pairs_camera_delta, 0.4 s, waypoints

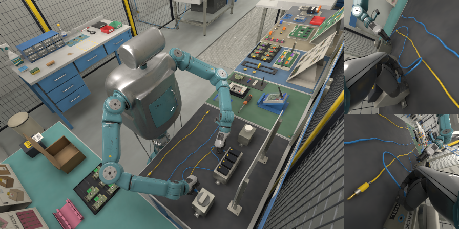R 122 404 995, 36 73 57, 55 -66 50, 0, tips 18 38 105, 19 53 107, 7 44 67. L 303 222 1124, 35 74 58, 59 -65 48, 1, tips 18 -34 108, 19 -56 107, 7 -44 67. Base. Camera 1056, -13 -66 -74

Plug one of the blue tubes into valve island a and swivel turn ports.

R: position x=+10 y=+4 z=-9 rotation rx=-0.2 ry=+0.2 rz=-0.1 thumb thumb_x=+1 thumb_y=+16 thumb_z=-9 index index_x=+3 index_y=-15 index_z=-10 middle middle_x=+0 middle_y=+1 middle_z=-4 | L: position x=+10 y=+3 z=-7 rotation rx=-0.1 ry=+0.0 rz=+0.0 grip=-1 thumb thumb_x=+3 thumb_y=-23 thumb_z=-16 index index_x=+5 index_y=+20 index_z=-13 middle middle_x=+0 middle_y=-1 middle_z=-4 | base forward=+0 left=+0 turn_left=+0.0
